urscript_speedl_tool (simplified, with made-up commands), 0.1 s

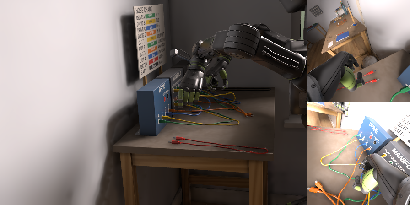R 261 398 1616, 9 98 -18, -92 1 -40, 13, tips 17 27 106, 17 67 108, 7 44 74, -10 40 66, -21 39 60. L 77 366 1292, -23 97 8, 31 0 95, 9, tips 18 -30 106, 18 -65 108, 7 -43 74, -10 -40 66, -22 -39 59. Base. Camera 504, -2 26 97, 100 7 0

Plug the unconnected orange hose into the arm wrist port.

right: speedl(in_tool([0.019, 0.015, 0.098, 0.04, -0.01, -0.34]), a=5)
right: rq_move(220)
right: set_thumb([0.000, 0.000, 0.000])
right: set_index([0.000, 0.000, 0.000])
right: set_middle([0.000, 0.000, 0.000])
right: set_ring([0.000, 0.000, 0.000])
right: set_little([0.000, 0.000, 0.000])
left: speedl(in_tool([0.000, 0.000, 0.000, 0.00, 0.00, 0.00]), a=5)
left: rq_move(230)
left: set_thumb([0.000, 0.000, 0.000])
left: set_index([0.000, 0.000, 0.000])
left: set_middle([0.000, 0.000, 0.000])
left: set_ring([0.000, 0.000, 0.000])
left: set_little([0.000, 0.000, 0.000])
set_base([0.000, 0.000, 0.00])
